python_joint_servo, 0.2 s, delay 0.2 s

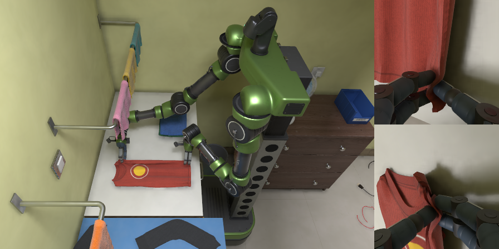R joints -6 35 45 72 -81 81, 652 14 818, 0 52 -86, 0 -86 -52, 0, tips 0 -9 144, 12 6 146, -12 7 146. L joints -51 -13 119 8 -91 140, 281 20 813, 6 39 -92, 0 -92 -40, 0, tips 0 4 145, 12 -9 146, -12 -8 146. Torso joints 619. Base. Camera 355 887 2075, -5 -68 -73, -100 2 5
right.servo_j([-0.103, 0.605, 0.779, 1.263, -1.415, 1.422])
right.gripper.move(0.000)
right.move_thumb(0.000, -0.009, 0.144)
right.move_index(0.012, 0.006, 0.146)
right.move_middle(-0.012, 0.007, 0.146)
left.servo_j([-0.883, -0.231, 2.083, 0.144, -1.591, 2.441])
left.gripper.move(0.000)
left.move_thumb(0.000, 0.004, 0.145)
left.move_index(0.012, -0.009, 0.146)
left.move_middle(-0.012, -0.008, 0.146)
torso.move(0.619)
base.move(0.000, 0.000, 0.000)

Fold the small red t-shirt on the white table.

right.servo_j([-0.086, 0.610, 0.760, 1.245, -1.424, 1.408])
right.move_thumb(0.000, 0.021, 0.124)
right.move_index(0.012, -0.018, 0.133)
right.move_middle(-0.012, -0.018, 0.133)
left.servo_j([-0.911, -0.202, 2.034, 0.129, -1.586, 2.467])
left.move_thumb(0.000, -0.028, 0.122)
left.move_index(0.012, 0.016, 0.132)
left.move_middle(-0.012, 0.018, 0.132)
